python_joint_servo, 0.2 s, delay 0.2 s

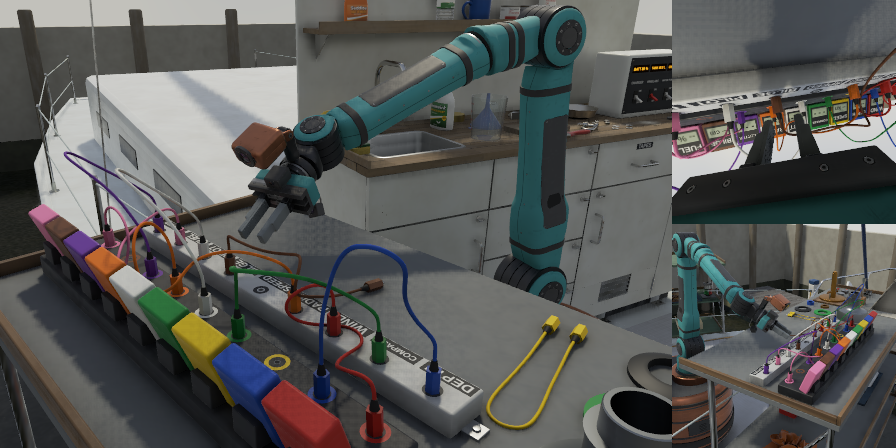R joints 38 0 113 73 32 -89, 705 -367 88, 88 -5 -48, 6 100 0, 28. Camera 1389 131 436, -83 -42 -37, -46 89 0
arm.servo_j([0.669, 0.005, 1.975, 1.279, 0.552, -1.556])
arm.gripper.move(0.028)

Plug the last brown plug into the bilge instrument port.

arm.servo_j([0.559, -0.047, 1.900, 0.500, 0.622, -0.721])
